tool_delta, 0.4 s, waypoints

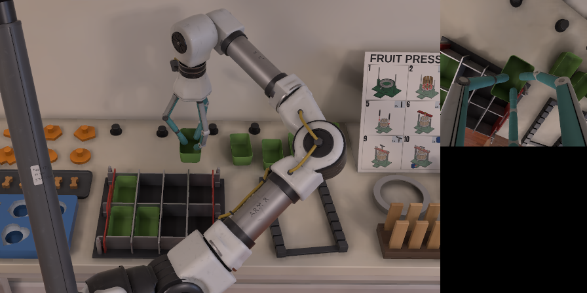R -37 1029 1162, 0 100 0, 100 0 2, 24, tips 0 -17 198, 17 9 199, -17 9 199. Base. Camera 1980, 2 67 74, 100 -3 0

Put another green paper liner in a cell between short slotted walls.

R423421503500500501510t500495501i502504501m497505501 B500500500
